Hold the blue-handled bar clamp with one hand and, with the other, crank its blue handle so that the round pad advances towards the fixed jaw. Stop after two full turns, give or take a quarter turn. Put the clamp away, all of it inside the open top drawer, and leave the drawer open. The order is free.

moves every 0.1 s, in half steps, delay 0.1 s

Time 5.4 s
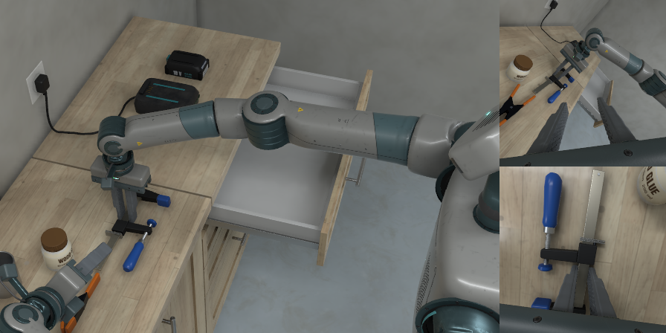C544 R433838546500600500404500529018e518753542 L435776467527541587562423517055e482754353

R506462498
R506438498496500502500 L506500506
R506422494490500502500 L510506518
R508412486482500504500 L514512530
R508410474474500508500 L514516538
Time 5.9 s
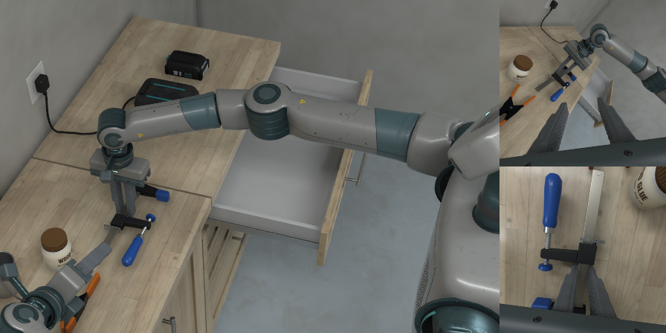C544 R433830545499600499404500529018e519748546 L435777468527541587562423517055e482755353

R508410458468500510500 L514516540
R510414442464500510500 L514514538
R512422430464500510500 L514512534
R512430422464500508500 L512512530
R510442426468500508500e514498520 L510510528
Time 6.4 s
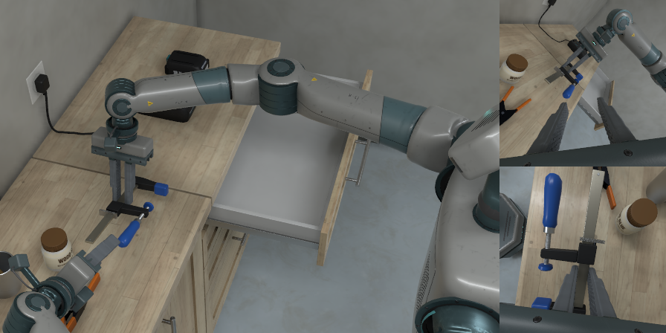C544 R434813536492597477404499529018e525742558 L438781476527542587562423517055e481757358

R510452434472500508500e508500516 L510510524
R508464452480500506500 L508506518
R508476472
L504498504
Le498494508
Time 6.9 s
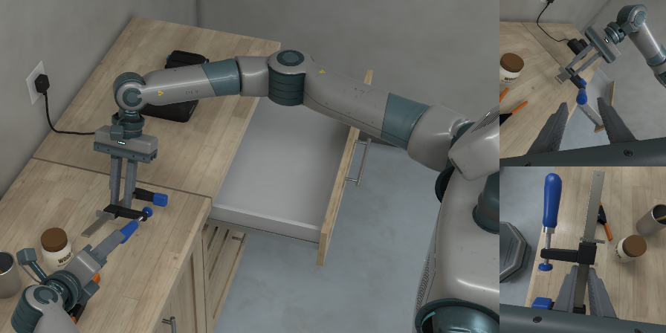C544 R435804524487591460404499529018e529741564 L439783481527541587562423517055e481759361

hold
hold
R504496498498500498500
hold
hold
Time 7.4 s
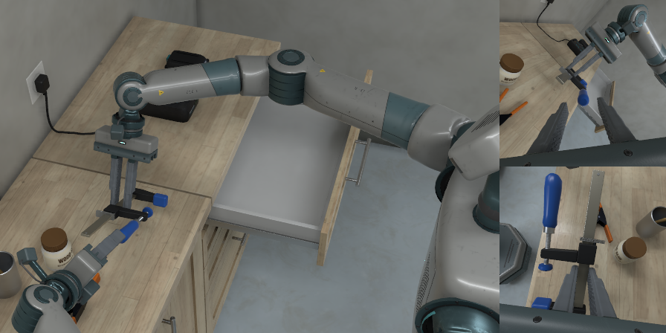C544 R435804523487591460404500529018e529741564 L439783481527541587562423517055e481758360

hold
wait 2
R502496500
hold
L502498498
hold
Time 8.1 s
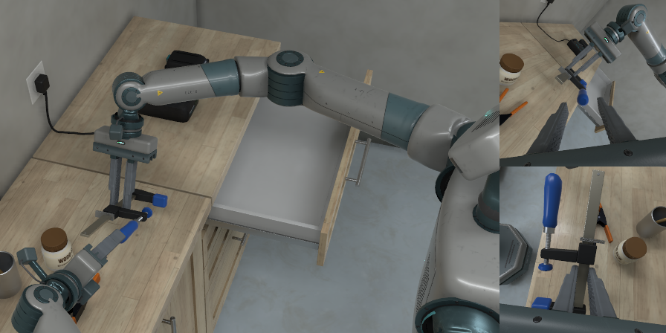C544 R435804523488591459404500529018e529742563 L439783481527541587562423517055e481758360

R504494498
L504496498
hold
L506498502500500502496
L512508522498498502500
L518520544498498502496
L524528560
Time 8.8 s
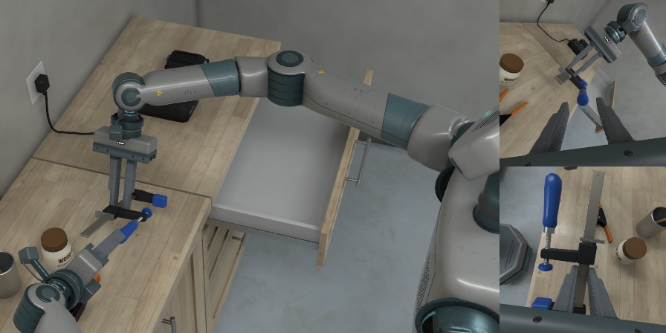C544 R435804523488591459404500529018e528742563 L440784482526542587562424518047e481758360

L524532566500500500497
L522528560500500500500
L520526554
L516518542
L514514532
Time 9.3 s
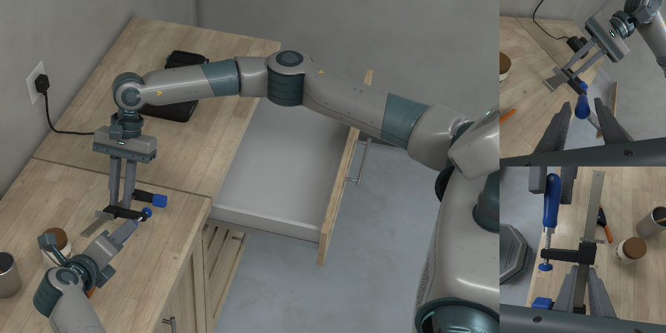C544 R435804523488591459404500529018e528742563 L444790495526542587562424518044e480761369

L510506518
L506502508500500500497
L502500502500500500497
L502498500500500500460
hold
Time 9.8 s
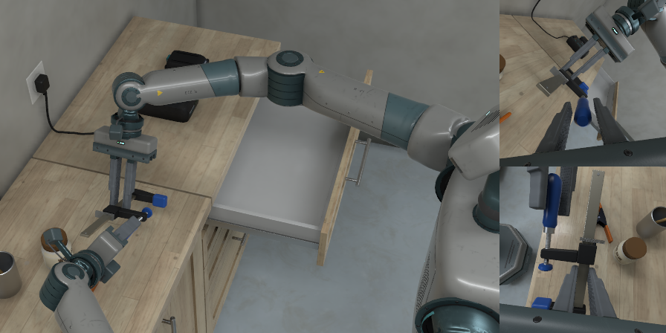C544 R435804523488591459404500529018e528742563 L445792499526543587562424518027e480763372

hold
hold
L504498498502502508500
L504498498512518540500
L504498498522536576500e504520510
L502498498530550604500
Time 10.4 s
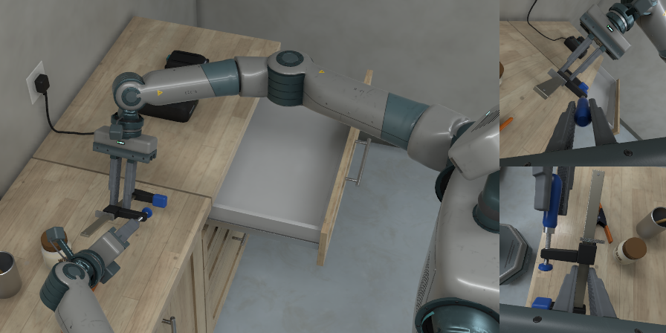C544 R435804523488590459404500529018e529742563 L445792499526543587572432512025e480763372

L502498500534556614500
L502498500534558618500
L502498500536558618500e508528518
L504498500536558618500
L502498498536558618500
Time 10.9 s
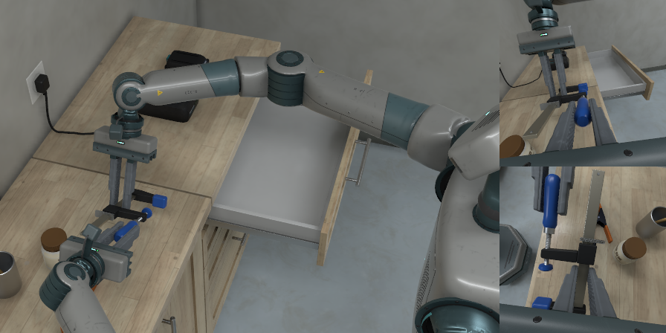C544 R435804523488590459404500529018e529742563 L445792499526543587594510467025e481769374

L502498498536556618500
L502498500536556618500
L502498500536556620500e506522516
L502496500536556620500
L502496500536556620500
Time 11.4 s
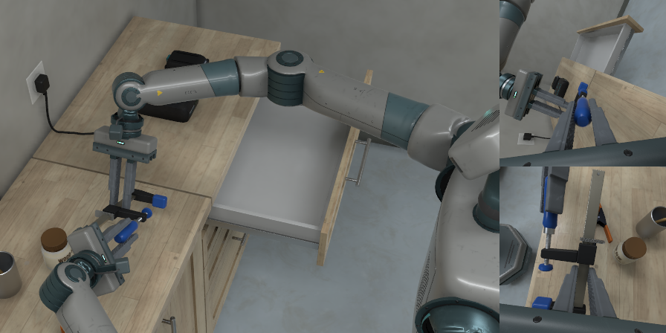C544 R435804523488590459404500529018e528741563 L445792499527542587531581451025e483775377

L502496500536556620500
L502496500536556620500e504516518
L500496500536556620500
L500496500536556618500
L502498500536556618500
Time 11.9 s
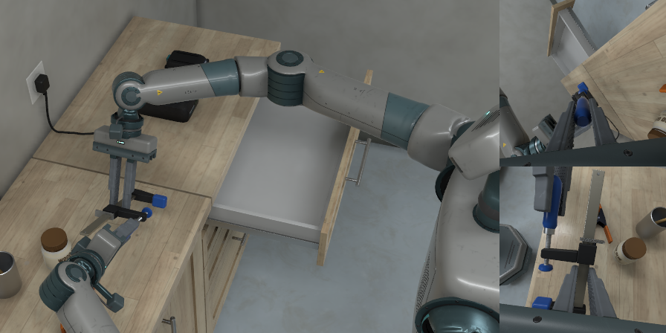C544 R435804523488590459404500529018e528741563 L445792499527543586439577481025e485779379

L502496500536556618500e504512516
L502496500536556620500
L502496500536556620500
L502496500536556620500
L502496500536556618500
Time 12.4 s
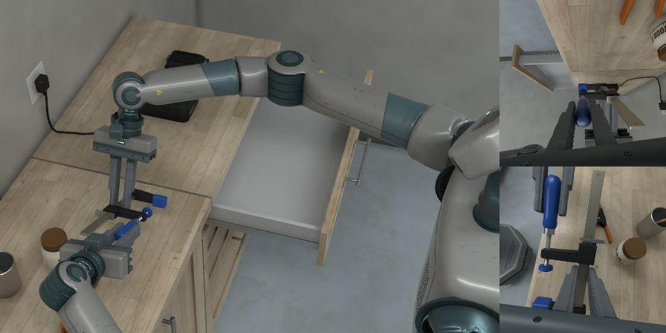C544 R435804523488590459404500529018e528742563 L445792499526543586404502529025e486782381

L502496500536558618500e504508514
L502496500538558618500
L502498500538558618500
L502496500538558618500
L502496500536558618500e504506512
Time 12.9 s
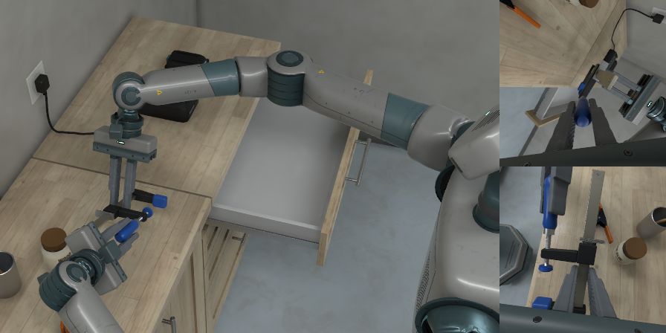C544 R435804523488590459404501529018e528742563 L445792499527543586458425551025e487785383

L502496500536556618500
L504496500534554612500
L504498500526538580500
L502498500514520544500
hold
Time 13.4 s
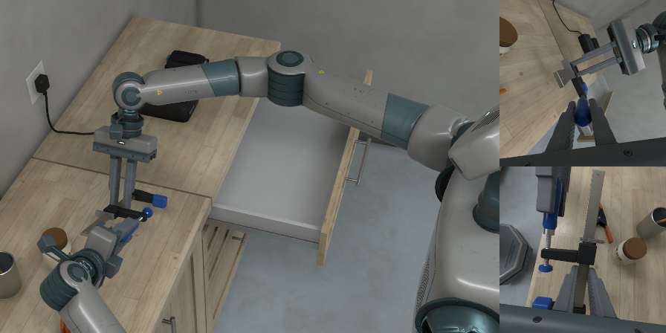C544 R435804523488590459404500529018e528742563 L445792499526543586539413531025e488787385

L502496498
hold
hold
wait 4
L502498498500500500516
hold
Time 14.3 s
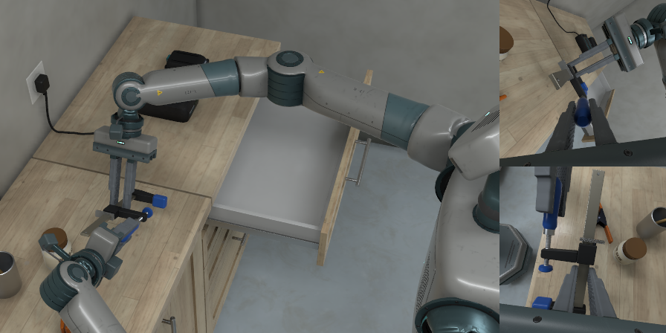C544 R435804523488590459404500529018e528742563 L445792499526543586543415530025e488787385

hold
hold
L502498498494488478500
L502498498482468438500
L502496498472450402500e494488496
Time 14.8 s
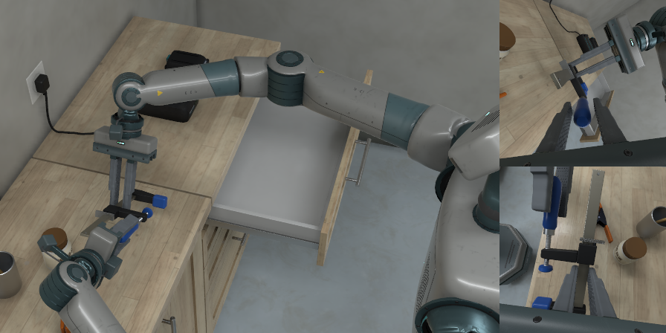C544 R435804523488591459404500529018e528742563 L445792499526543586536412533041e488787385

L502496498466442384500
L502496498464438378500
L504498498462438374500
L504498498462438374500
L502498498462438372500e492482498
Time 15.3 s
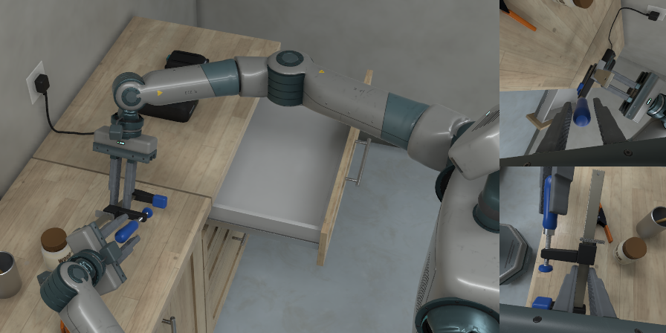C544 R435804523488591459404500529018e528741563 L445792499526543587444433549041e487785383

L502498498462438374500
L502496498462438374500
L504498498462438374500
L504496498462438374500e492482496
L504498498462438374500
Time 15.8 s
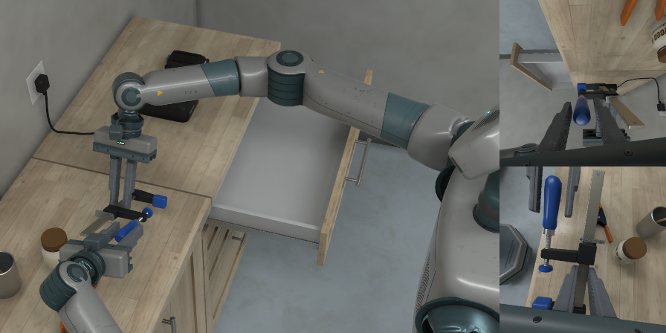C544 R435804523488591459404500529018e528741563 L445792499526543587404522518041e486783381

L502496498462436374500
L504498498462436372500e492482496
L502496498464438374500
L502496498464438374500
L502498498464438374500e492478496
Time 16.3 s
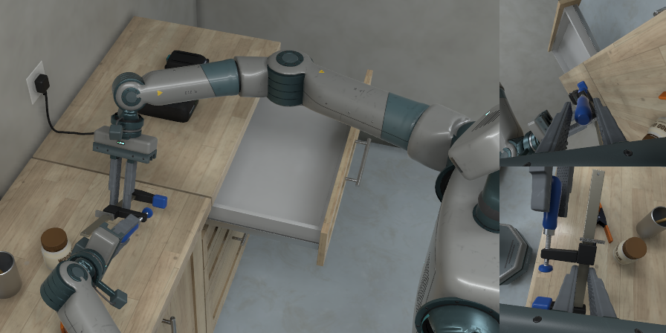C544 R435804523488591459404500529018e528741563 L445792499526543587465588467041e484779379

L504498498462438372500
L504496498462438372500
L504498498462438374500
L502498498462438374500e490474498
L502496498462438374500
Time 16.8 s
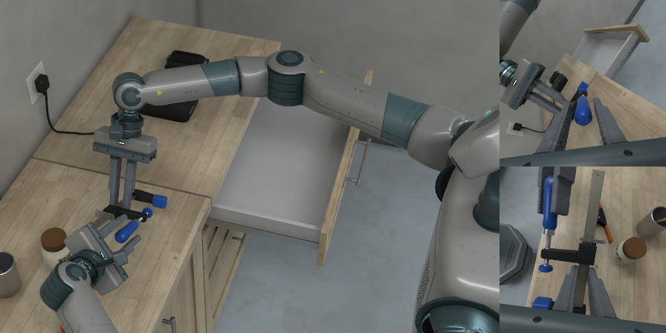C544 R435804523488591459404500529018e528741563 L445792499526543587563561451041e483775376

L502496498462436374500
L504496498462438374500
L504498498462438374500e490468500
L502498498462438374500
L502496498462436374500
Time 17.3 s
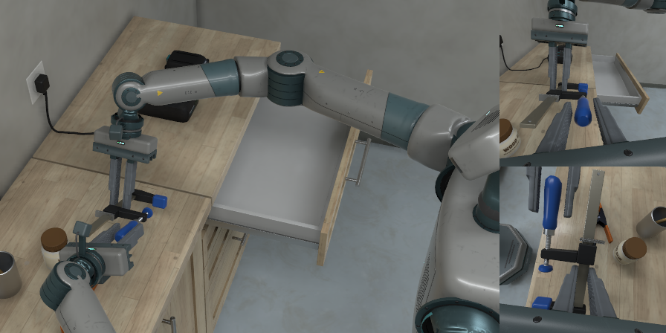C544 R435804523488591459404500529018e528742563 L445792499526543586594469486041e481768374

L502498498470448396460
L504498500482468436500
L504498500492486472500
hold
L504496500506510522500
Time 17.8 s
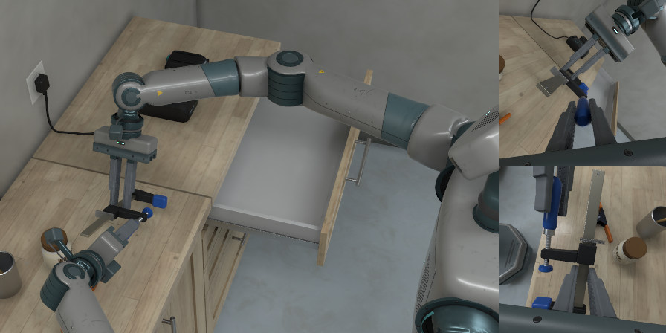C544 R435804523488591459404500529018e528741563 L445792499526542587562424518024e480764373

L504498498518530562500e502514512
L504498500530548598500
L502498500536558618500
L502498500538562624500
L502498500538562626500e508530518
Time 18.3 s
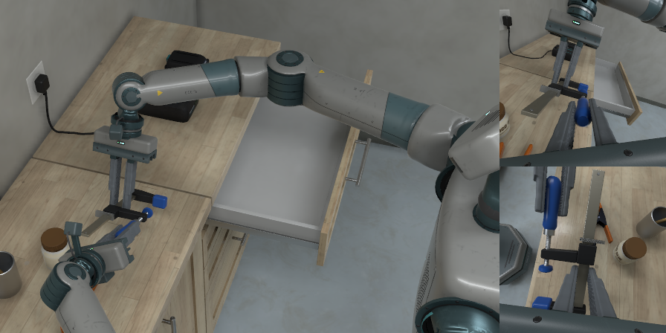C544 R435804523488591459404500529018e529741563 L445792499526542587594469487024e481767374

L502498500538562628500
L502498500538560628500
L502498500538560628500
L502498500538560628500e508526518
L500498500538560628500
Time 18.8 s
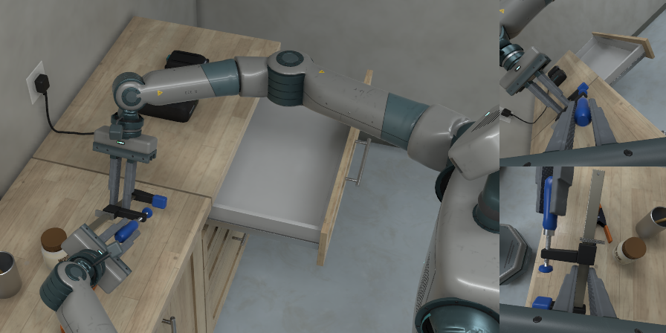C544 R435804523488590459404500529018e529742563 L445792499527542587563560451024e483774376

L500498500538560628500
L500498500538560628500
L500498500538560628500e506518518
L500498502538560628500
L500496500540560628500
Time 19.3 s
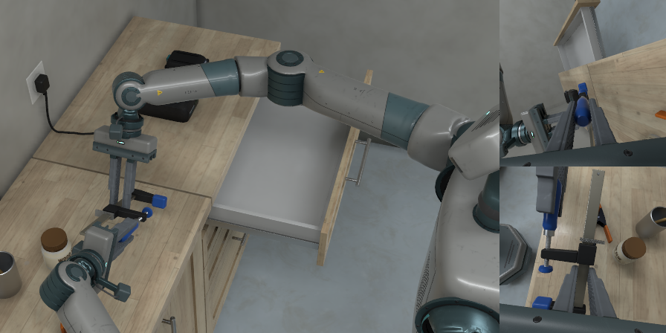C544 R435804523488590459404500529018e528741563 L445792499527543586466588467024e484779379

L500496500540560628500
L500496500540560628500e504514516
L500496502540560628500
L502496502540560626500
L502496502540560626500
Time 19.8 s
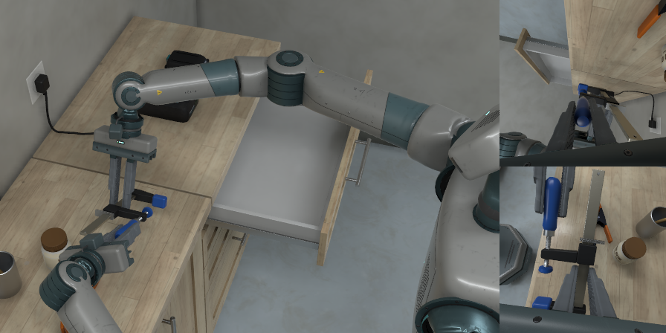C544 R435804523488590459404500529018e528741563 L445793500527543586404523518024e486782381

L502496500540560626500e504512516
L502496500540562628500
L502494502540562628500
L502496502540562628500
L502496502540562626500e504508514
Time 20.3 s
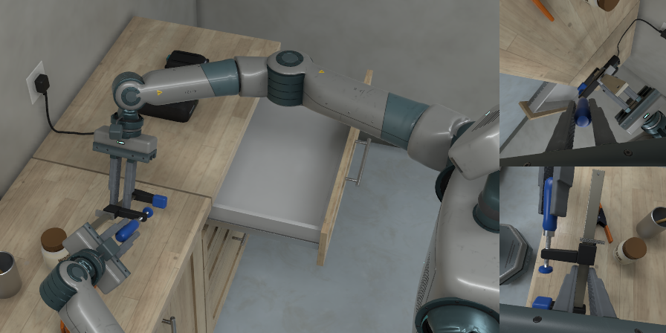C544 R435804523488590459404500529018e528741563 L445793500526543586444434550024e487785383

L502496500540562626500
L504496500540562626500
L504496500532550604500
L504496500520530566500
hold
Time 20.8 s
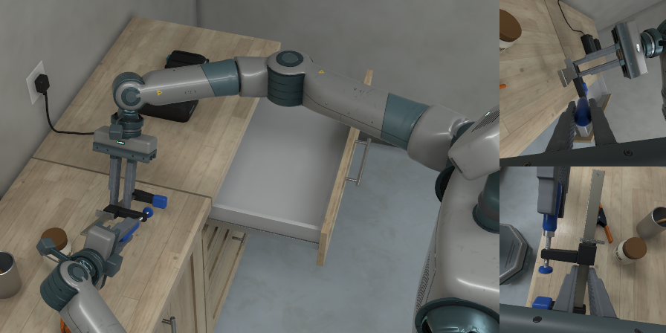C544 R435804523488590459404500529018e528742563 L445793500526543586535412533024e488787385

L502496500504504508500
hold
hold
hold
L504498498500500500522
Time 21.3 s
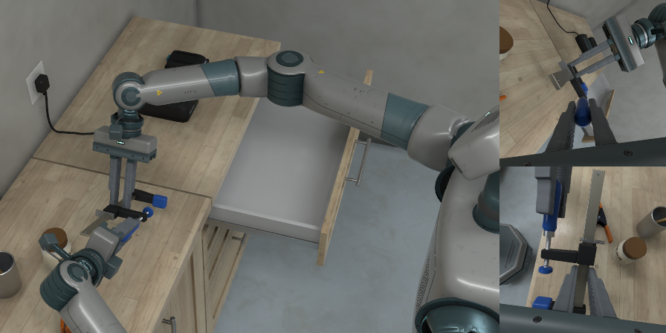C544 R435804523488591459404500529018e528742563 L445793500526543586543414529024e488787386

hold
hold
hold
L500494494500498500500
L492480464498494492500
R508496504 L482464432496492484500
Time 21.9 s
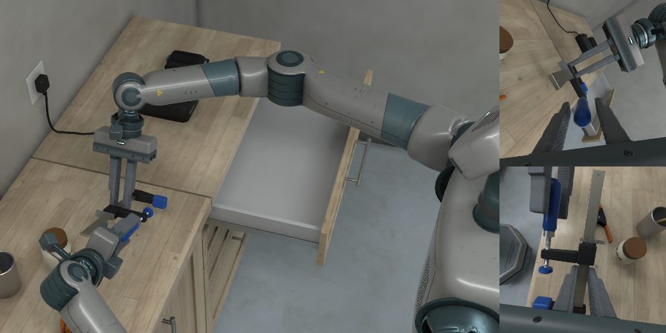C544 R435804523488591459404500529018e528742563 L445793500526543586543414530046e488787386

R530502524504500498500 L476452406494490480500e488470444
R556510548508500496500 L472448398494490480509e488464440
R582516574510498496500 L476450404496492486500
R598520590512498494500 L480456416498496492505
R606524598512498492500 L484464430
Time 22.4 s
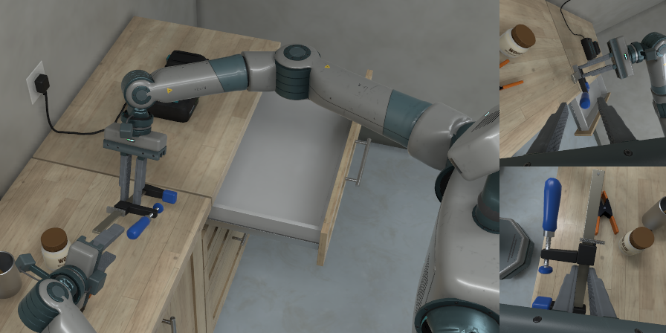C544 R442806530489592463404500529018e534741571 L440784483525543587530411535055e486782374

R606524598514498492500 L486470444
R606524598514500492500 L492480462
R606524598514500492500
R606524598514498492500
R606524598512498492500
